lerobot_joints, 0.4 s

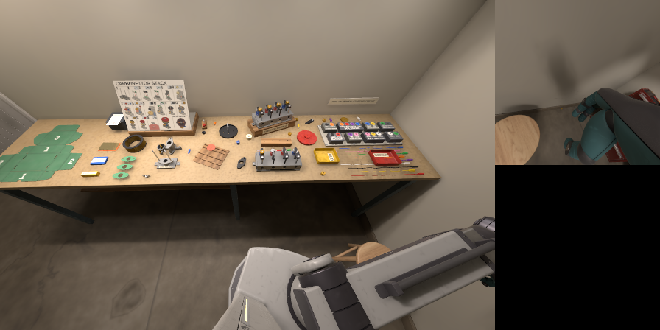R joints 53 90 30 -33 -74 69, 318 -514 1005, 2 1 -100, -45 -89 -2, 40, tips 14 20 122, 24 75 123, 6 75 123, -9 31 79, -19 32 71. Torso joints 709. Base. Camera 21 194 1678, 54 20 -82, 34 -94 0
{"j1.pos": 53.5, "j2.pos": 89.7, "j3.pos": 29.9, "j4.pos": -33.0, "j5.pos": -74.1, "j6.pos": 68.5, "grip.pos": 43, "thumb_x.pos": 14.4, "thumb_y.pos": 20.5, "thumb_z.pos": 121.5, "index_x.pos": 24.0, "index_y.pos": 74.9, "index_z.pos": 123.0, "middle_x.pos": 6.3, "middle_y.pos": 75.2, "middle_z.pos": 123.1, "ring_x.pos": -8.5, "ring_y.pos": 31.4, "ring_z.pos": 78.5, "little_x.pos": -18.5, "little_y.pos": 32.3, "little_z.pos": 70.7, "t1.pos": 708.9, "forward.pos": 0.0, "left.pos": 0.0, "turn_left.pos": 0.0}

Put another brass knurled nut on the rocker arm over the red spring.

{"j1.pos": 62.0, "j2.pos": 89.6, "j3.pos": 36.6, "j4.pos": -36.0, "j5.pos": -82.0, "j6.pos": 79.6, "grip.pos": 42, "thumb_x.pos": 14.5, "thumb_y.pos": 20.5, "thumb_z.pos": 121.5, "index_x.pos": 23.9, "index_y.pos": 75.0, "index_z.pos": 123.0, "middle_x.pos": 6.2, "middle_y.pos": 74.6, "middle_z.pos": 123.0, "ring_x.pos": -9.2, "ring_y.pos": 31.7, "ring_z.pos": 77.2, "little_x.pos": -18.2, "little_y.pos": 32.5, "little_z.pos": 71.2, "t1.pos": 708.9, "forward.pos": 0.0, "left.pos": -0.1, "turn_left.pos": 0.0}
